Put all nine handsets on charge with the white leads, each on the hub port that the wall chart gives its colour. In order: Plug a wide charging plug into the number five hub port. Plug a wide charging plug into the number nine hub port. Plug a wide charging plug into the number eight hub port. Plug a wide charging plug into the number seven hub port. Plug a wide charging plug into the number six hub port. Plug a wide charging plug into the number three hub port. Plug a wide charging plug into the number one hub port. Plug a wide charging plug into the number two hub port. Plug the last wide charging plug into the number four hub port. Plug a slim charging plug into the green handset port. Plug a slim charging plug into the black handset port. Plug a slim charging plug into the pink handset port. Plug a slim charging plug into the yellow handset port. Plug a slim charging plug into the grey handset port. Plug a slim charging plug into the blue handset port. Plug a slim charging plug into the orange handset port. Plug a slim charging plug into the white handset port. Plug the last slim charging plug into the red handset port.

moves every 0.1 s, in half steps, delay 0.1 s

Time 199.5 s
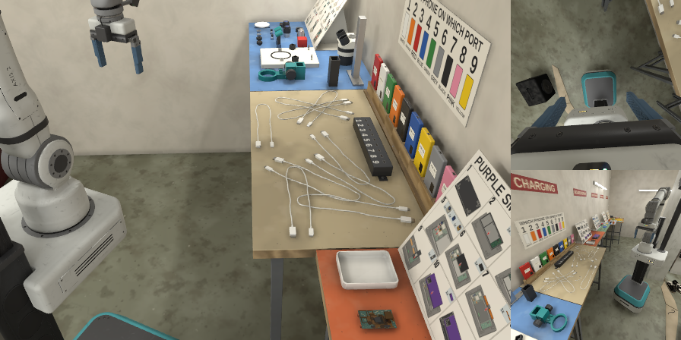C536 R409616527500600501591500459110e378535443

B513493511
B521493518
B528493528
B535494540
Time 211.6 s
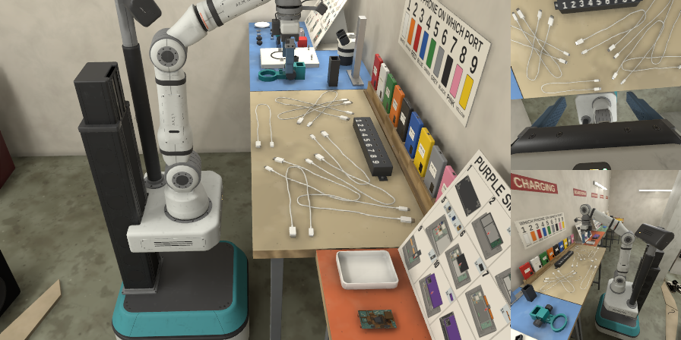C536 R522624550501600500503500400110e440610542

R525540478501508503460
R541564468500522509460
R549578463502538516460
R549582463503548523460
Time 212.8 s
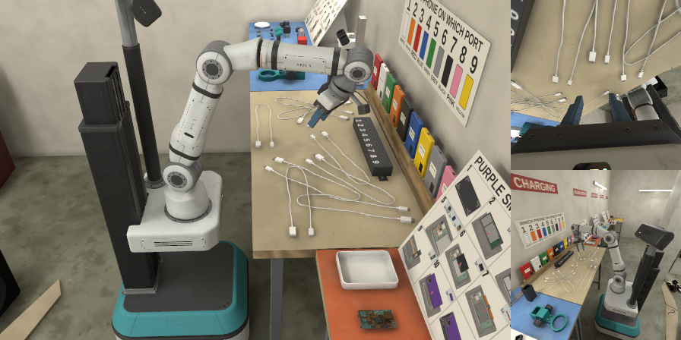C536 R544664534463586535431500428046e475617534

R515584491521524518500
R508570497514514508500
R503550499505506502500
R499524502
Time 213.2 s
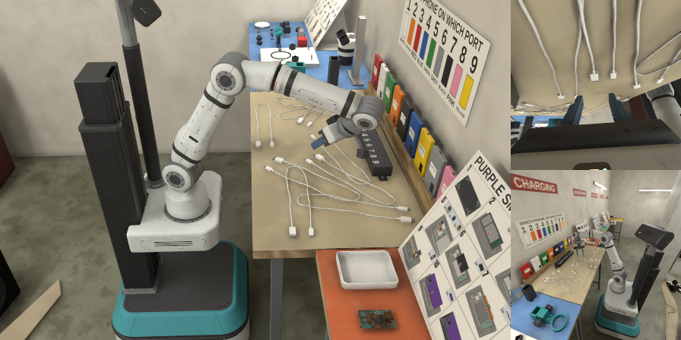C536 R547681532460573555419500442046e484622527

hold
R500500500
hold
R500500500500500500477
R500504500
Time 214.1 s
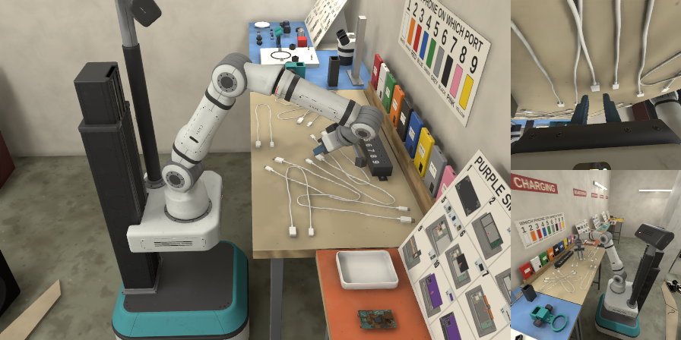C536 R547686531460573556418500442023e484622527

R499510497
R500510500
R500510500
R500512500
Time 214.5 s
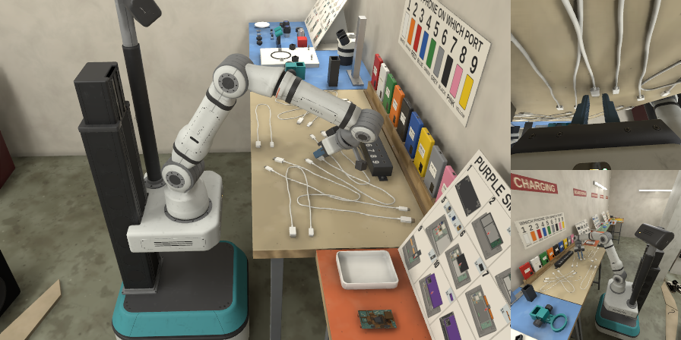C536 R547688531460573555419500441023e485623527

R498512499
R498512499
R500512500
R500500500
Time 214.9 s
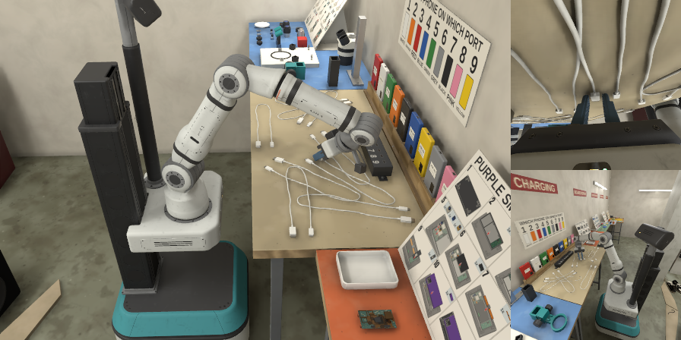C536 R547690531460573555419500441023e485623526

hold
hold
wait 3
R500500500500500500477
hold
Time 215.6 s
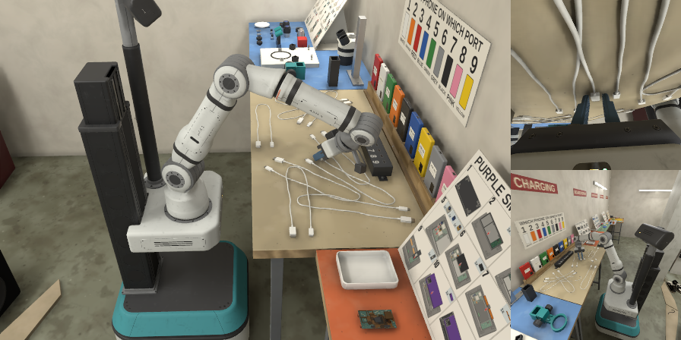C536 R547690531460573555419500441023e485623526

hold
R500500500
hold
R500490500
R500476500
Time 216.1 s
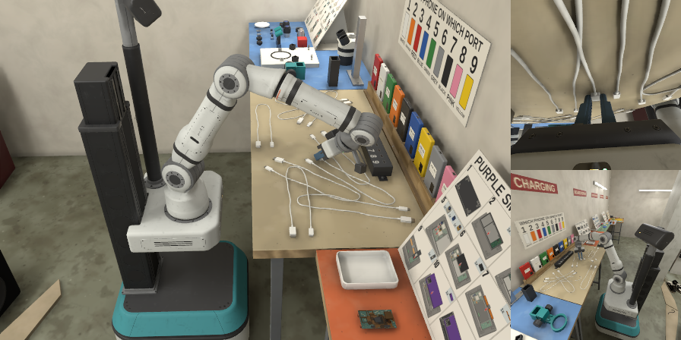C536 R547690531460573555419500441015e485623526

R500476500
hold
R500498500
hold
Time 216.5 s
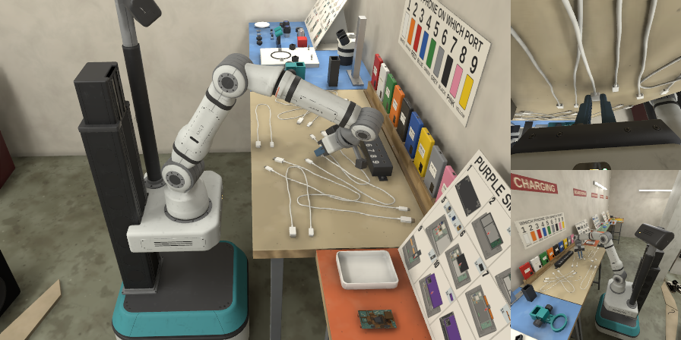C536 R547687531460573555419500441015e485622527

hold
R502486501
R505468502499500497500
R515452505493494486500
R529444509486486472500
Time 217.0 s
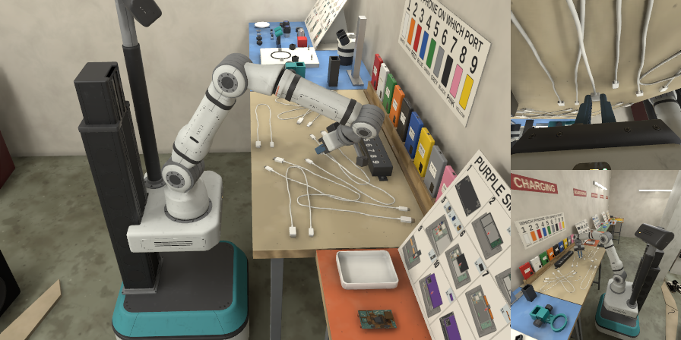C536 R547684531460573555419500441015e484622527

R536448512480480461500
R538460513476476455500
R536472512476476455500
R536478514476476455500
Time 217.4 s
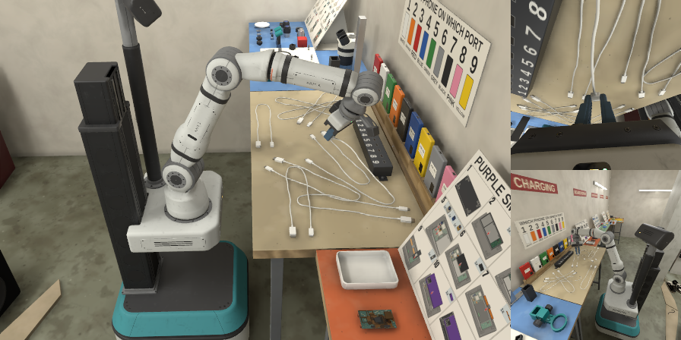C536 R554673533475588540429512430015e479619532

R536484514477476453500
R536486514475476452500
R536488512475476452500
R536492514475474452500
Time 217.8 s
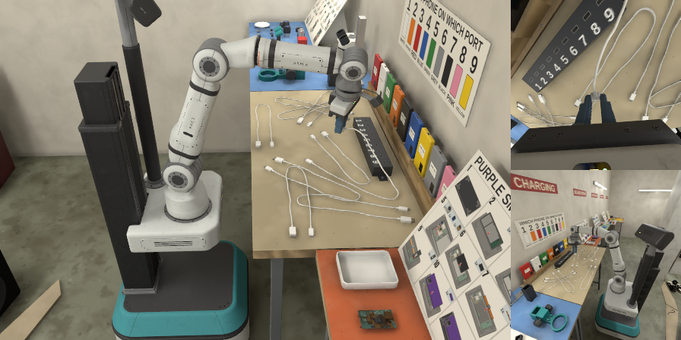C536 R563669537506598519452520415015e466614538

R536494514477476453500
R536496514477476453500
R535498511476476455500
R532500512475476454500
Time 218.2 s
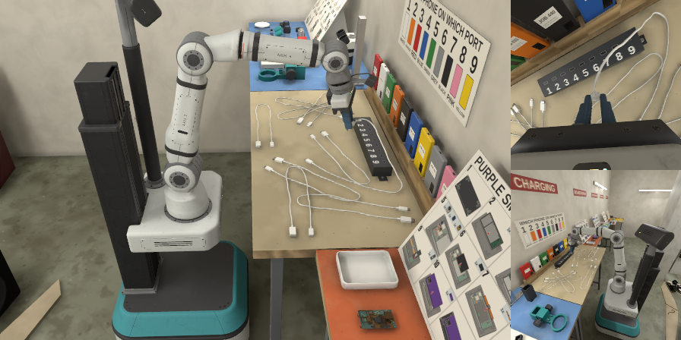C536 R570668539533594508472518406015e458612541

R536504512477476453500
R540506513477474453500
R551514509480478461500
R563522511486486472500
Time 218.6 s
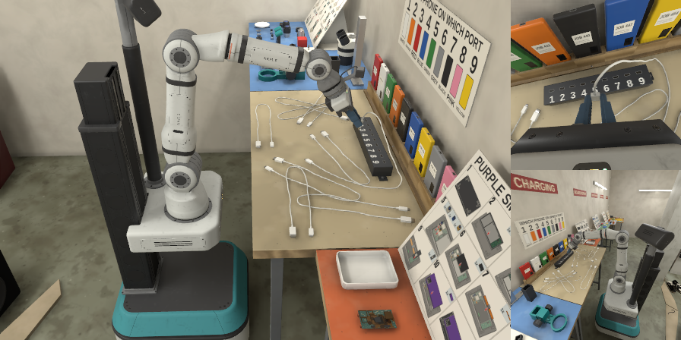C536 R578668542563578502494507400015e449611542

R558530506492492483500
R538532504
R515522500
hold
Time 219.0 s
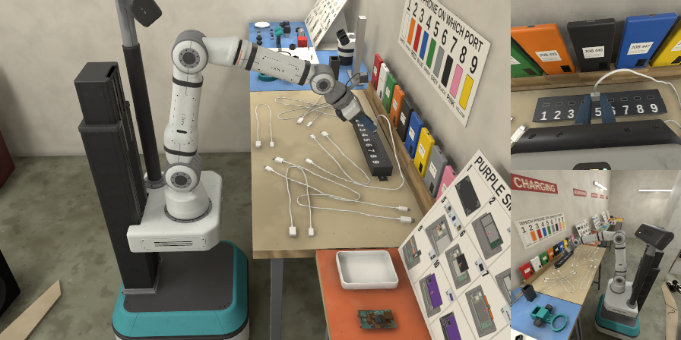C536 R589674544573568502502500400015e456611542

R501502498
hold
hold
R500504500
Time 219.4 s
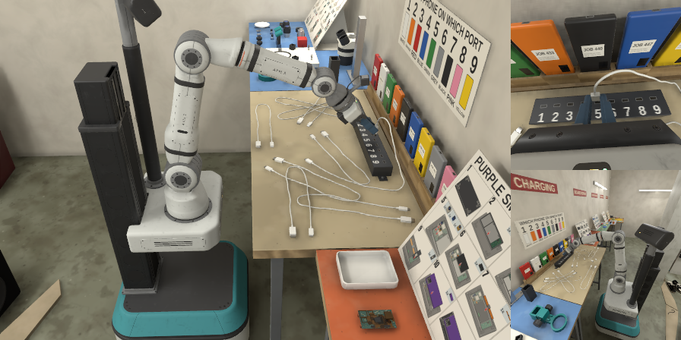C536 R589675544573568502502500400015e457612542

R501508498
R502510496
R502510496
R500510500
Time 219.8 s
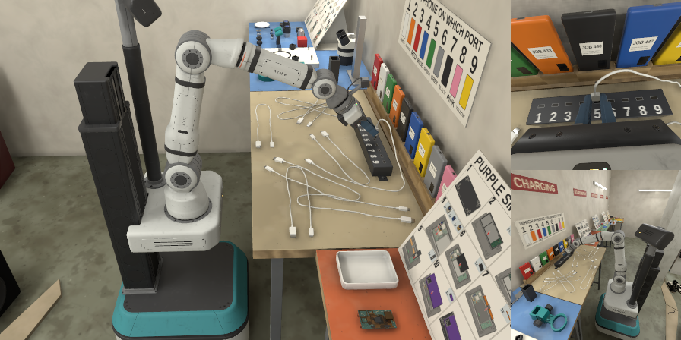C536 R590677543573568502502500400015e457612542

R500512500
R498512499
R498512499
R500512500
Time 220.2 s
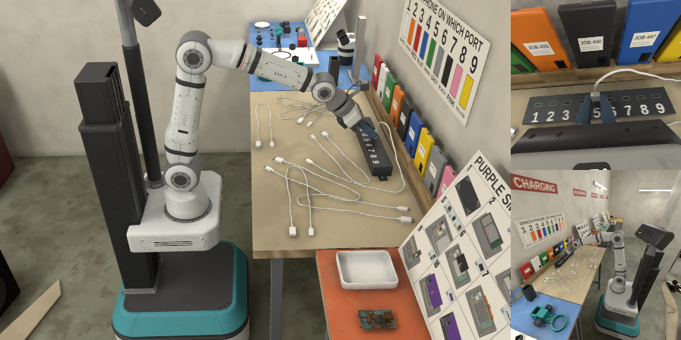C536 R590679543573568502502500400015e458612542

R500514500
R500516500
hold
hold
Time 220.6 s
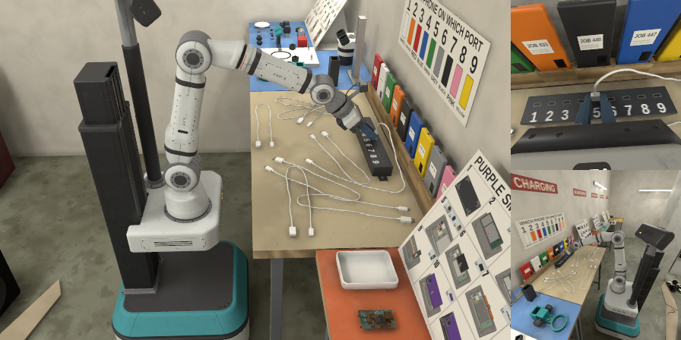C536 R590680543574567502502500400015e458612542

hold
R500516500
R500520500
R500524500
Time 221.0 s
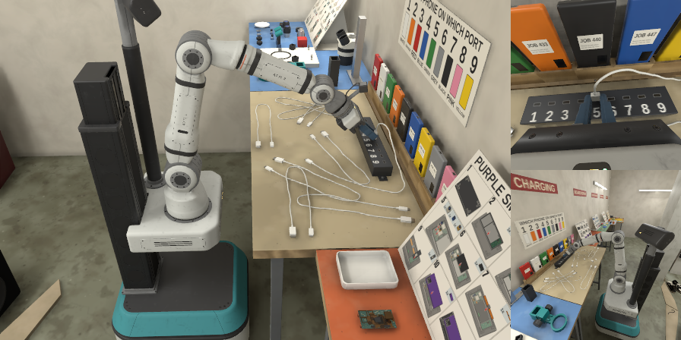C536 R590680543574567501502500400015e458612542

R500528500500500504500
R500524500
R500530500
R502502501499500502500
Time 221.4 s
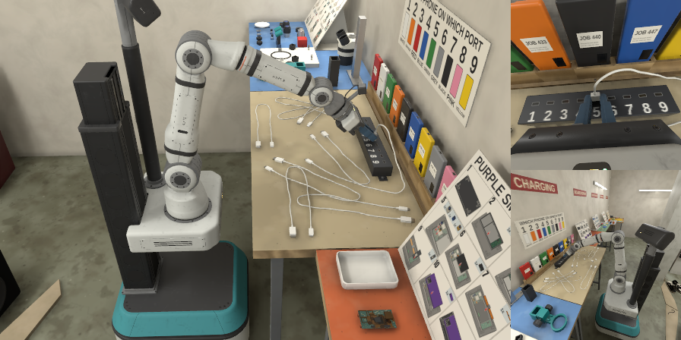C536 R590681543575566502502500400015e458612542

R502502501499500506500
hold
hold
hold
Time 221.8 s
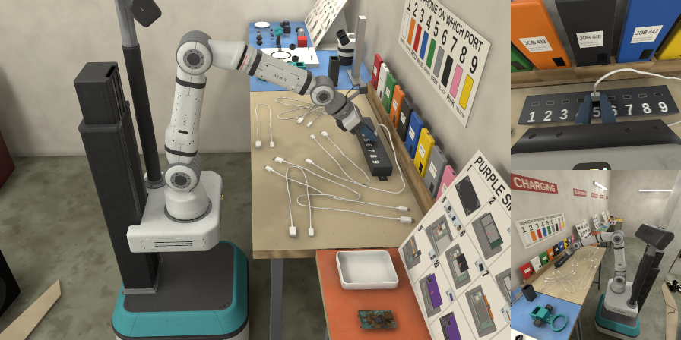C536 R590681543574567501502500400015e458612542

hold
R500502500499500502510
R500504500501500503506
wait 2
R497496501
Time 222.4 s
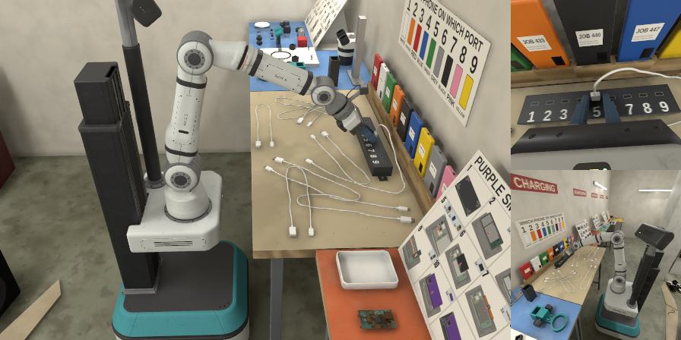C536 R590681543573568502502501400023e459612542

R485484500
R465468500
R440446497501502507500
R423434496504504515525
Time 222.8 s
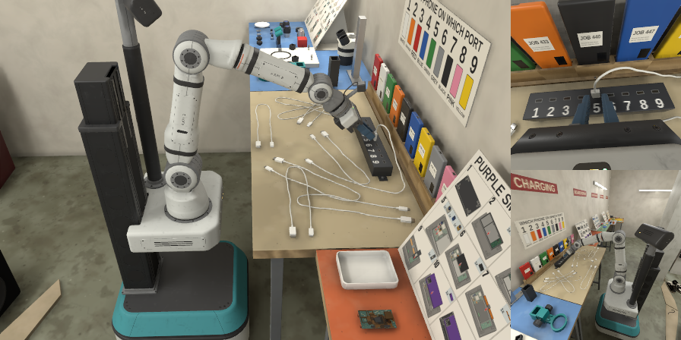C536 R586678543573568502502500400021e454611542

R412434491509508530500
R412444487511514544500
R418458483514516552500
R420470482515516555500
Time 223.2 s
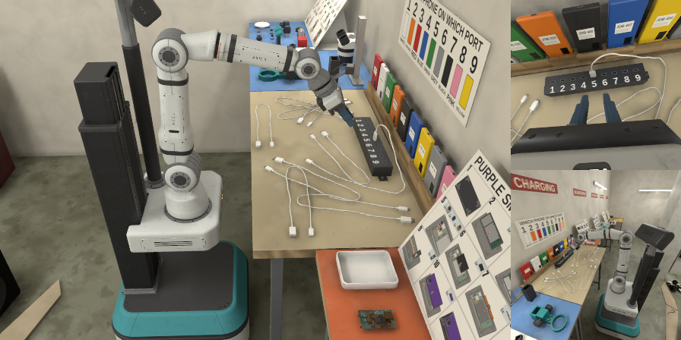C536 R566664541554584502494506400035e442610542

R421480480515516555500
R421486480514518557500
R420494478516518557500
R421498476517516556500
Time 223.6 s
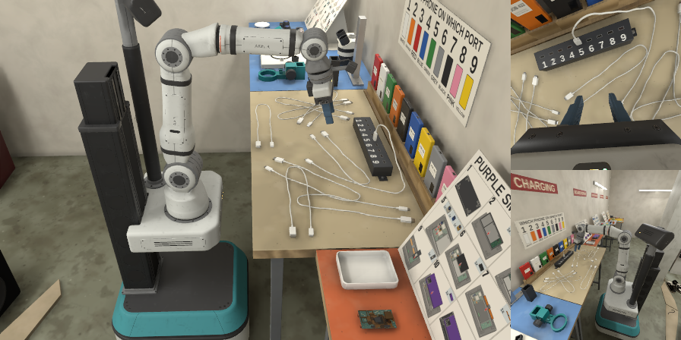C536 R552660537523597506480511403046e446610541

R423504477517516556500
R422510478514516557500
R424520479514516557500
R426532480516516557500
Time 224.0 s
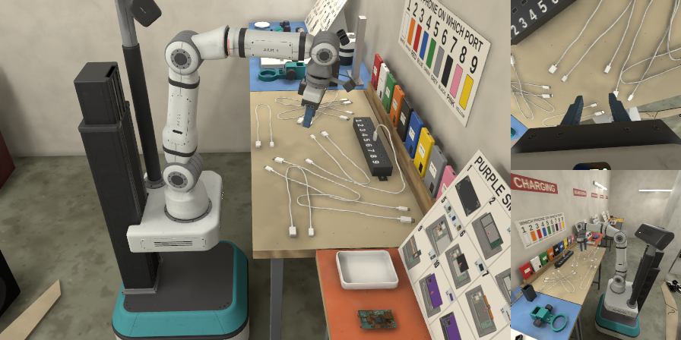C536 R535661532485597517465511407046e453611539

R431552483517516556500
R438570486514514552500
R453580492511510540500
R471580496506508527500
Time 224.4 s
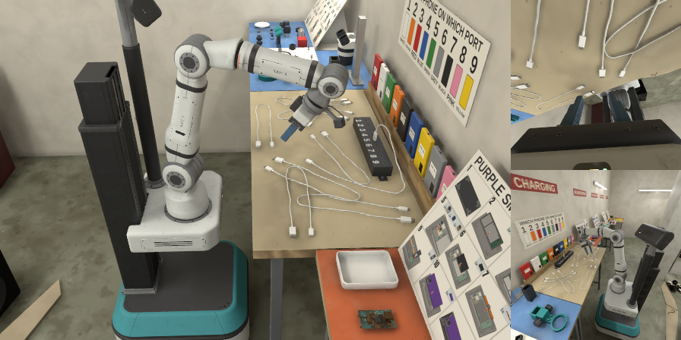C536 R520671528452582530451504413046e460613536

R485566500503504512500
R494548499
R497524501500500500500
R500508500
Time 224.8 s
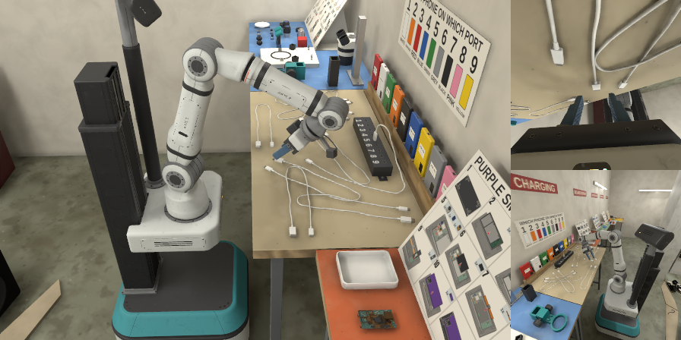C536 R516686528443575535448501415046e465614534

hold
hold
R500500500500500500477
R498504499498500499500
R499508497
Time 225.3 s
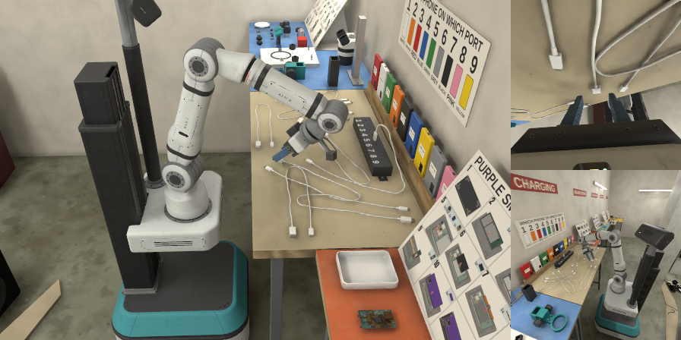C536 R516687528443575535448500415046e465614534

R499510497498500499500
R498512499
R497512501
R500510500
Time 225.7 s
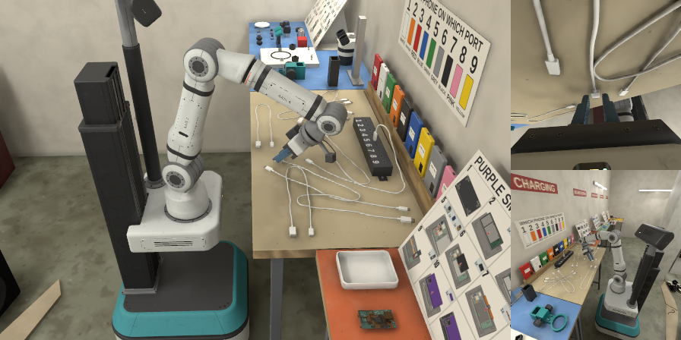C536 R516689527444575534448500415023e465614533

R500510500
R500512500
R500512500
R500500500
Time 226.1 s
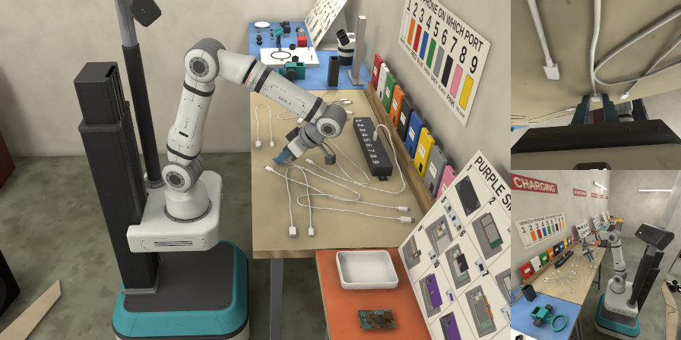C536 R516691527444575534448500415023e466614533

hold
hold
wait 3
R500500500500500500477
hold
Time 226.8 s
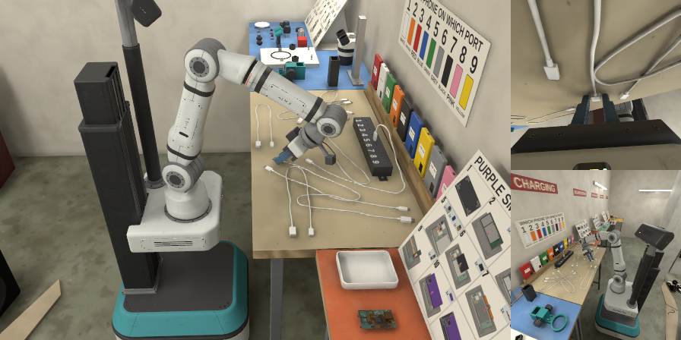C536 R516691527444575534448500415023e466614533

hold
hold
hold
hold
R500494500
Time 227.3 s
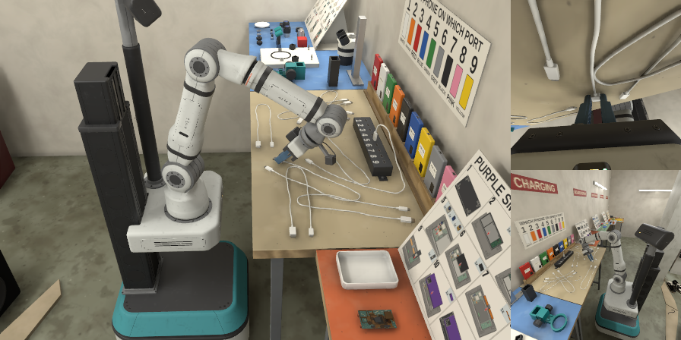C536 R516691527444575534448500415015e466614533

R500480500
R500474500
R500484500
hold
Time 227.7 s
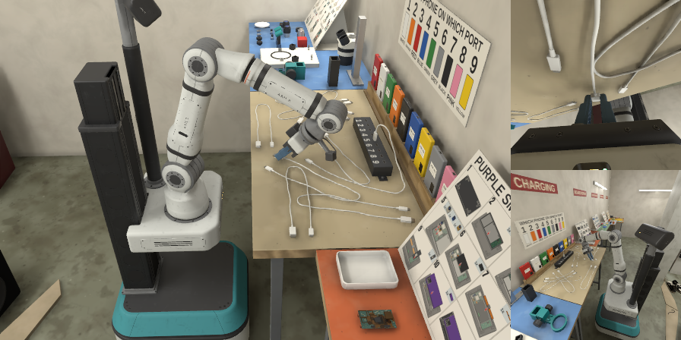C536 R516687527444576534448500415015e465614534

hold
R503478499
R508454497499498497500
R527430492495496487500
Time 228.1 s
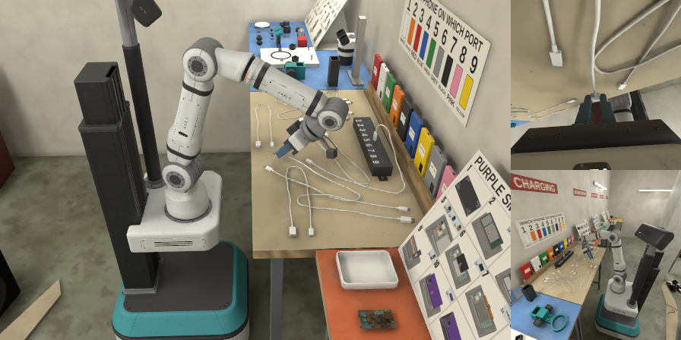C536 R517684527444576534448500415015e465614534

R549418489493492475500
R566426485490488463500
R573442484486486452500
R575458483484484447500
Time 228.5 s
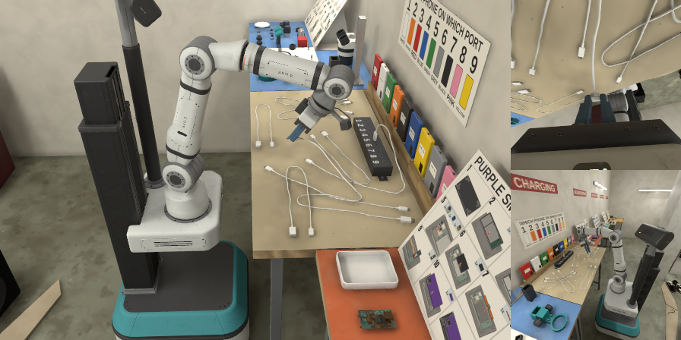C536 R528668525459588526455505411015e463613535

R574470482485484445500
R575480483485484445500
R575484483485484445500
R574490482485484445500
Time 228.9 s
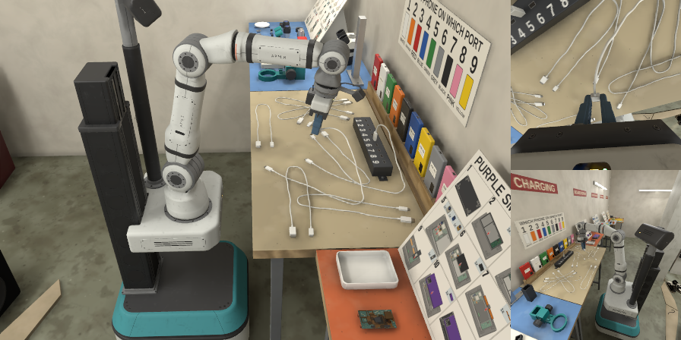C536 R544662521494599513469511406015e458612537

R574494482485484445500
R574498482485484445500
R573502484484484443500
R573506484484484443500
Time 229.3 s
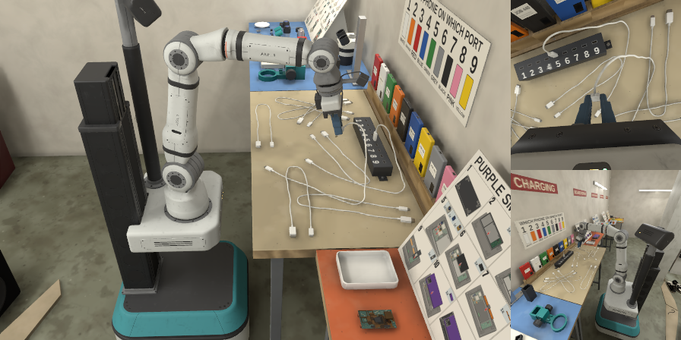C536 R559661518532595505484510402015e452611539

R575510485485484445500
R586522484486484448500
R595530483487486450500
R588544484489490465500
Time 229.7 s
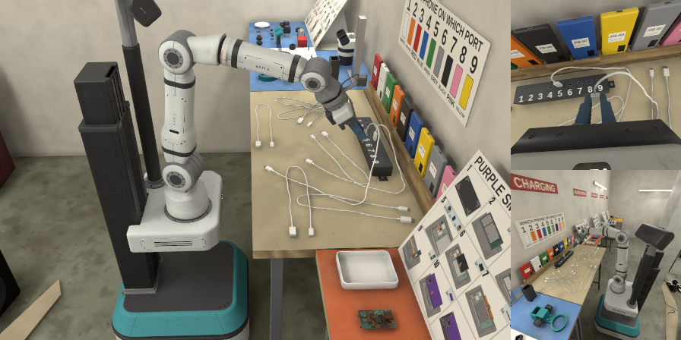C536 R576664515565576502499503400015e448611539

R571554488495496482500
R544552493497498492500
R521542496
R507524499
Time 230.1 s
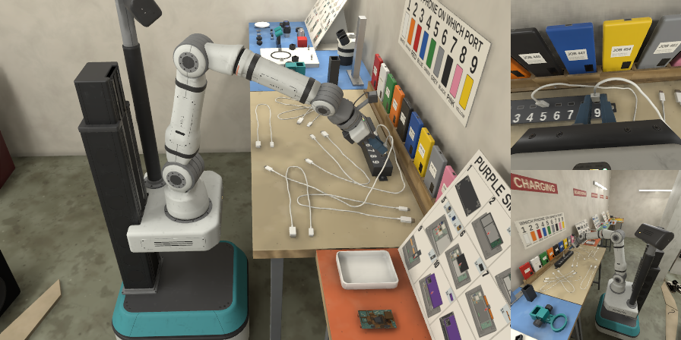C536 R589673513574567501502499400015e458612536

hold
hold
hold
R500502500
R500506500
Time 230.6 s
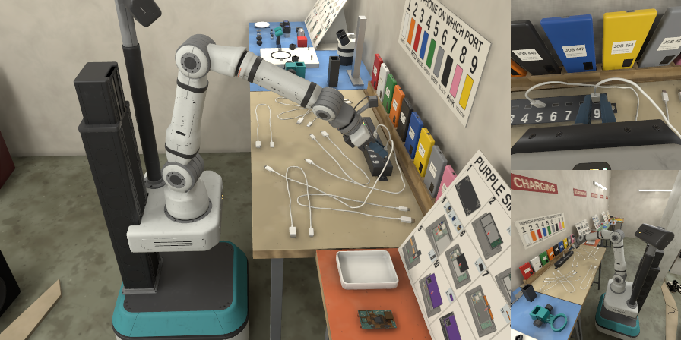C536 R590676513574567501502499400015e460612536

R500510500
R500512500
R500512500
R500512500
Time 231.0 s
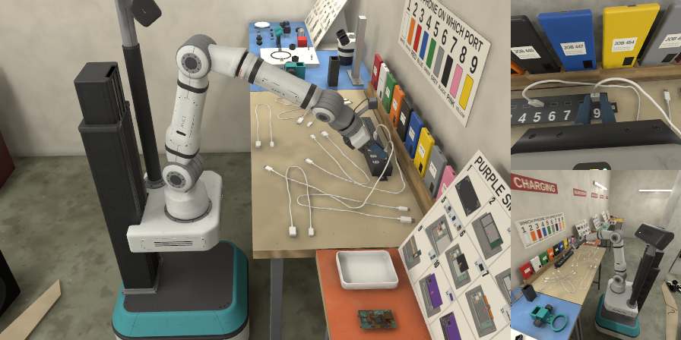C536 R590677513575567501502499400015e460613536

R500512500
R497512501
R497514501
R497518501501500503500
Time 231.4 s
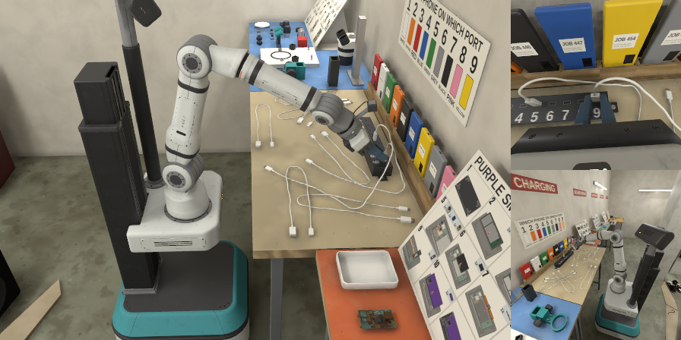C536 R590679513575566501502499400015e461613536

R497522501
R497526501
R497528501
R497528501
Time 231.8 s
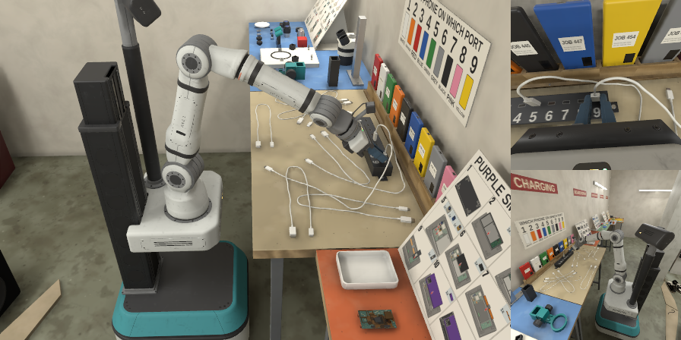C536 R590680513576565500502499400015e461613536

R497530501
R502502501500500500500
R500502500502500505500
hold
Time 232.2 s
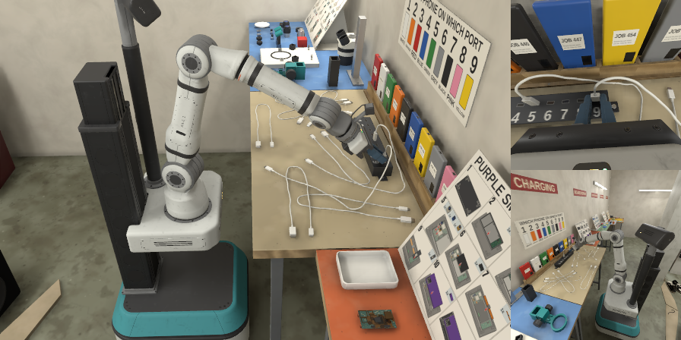C536 R590681513577564500501499400015e461613536

hold
hold
hold
R500502500499500502510
R497502501500500504506
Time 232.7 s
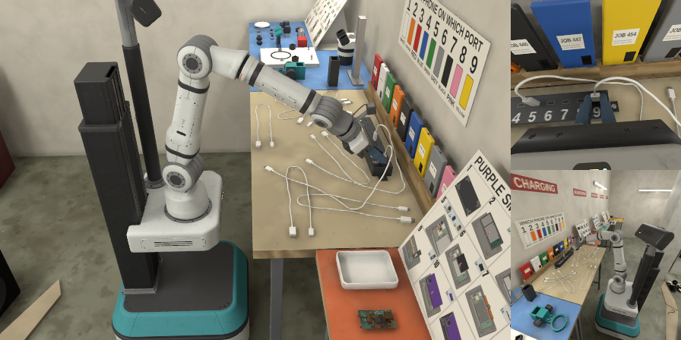C536 R590681513576565501501500400015e461613536

hold
R500500500
R500500500
R485486500
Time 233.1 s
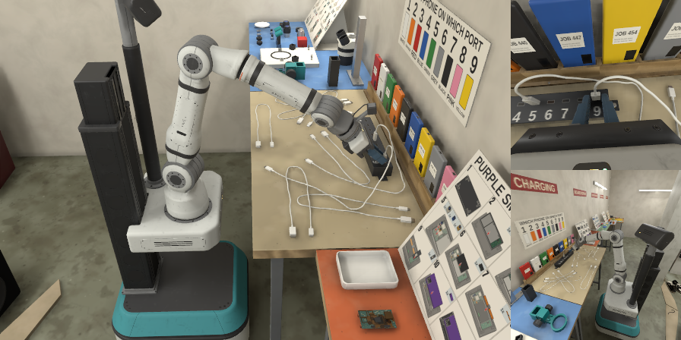C536 R590681513574567501501500400021e461613536

R466468498
R446446494510508498500
R436434487521520498525
R444436477532530497500
